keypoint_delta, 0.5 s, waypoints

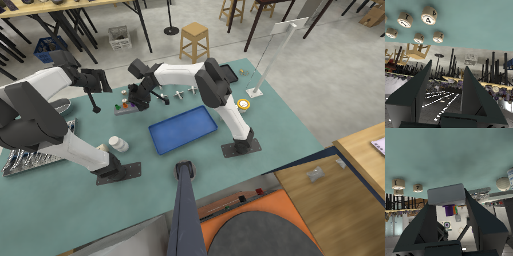R -275 555 424, -71 69 -14, 21 1 -98, 50. L -462 513 488, 0 74 68, -100 3 -2, 56. Camera 626, 0 89 46, 100 0 0

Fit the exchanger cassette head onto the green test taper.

R606459531508504509491503527 L541513530519502505518502486
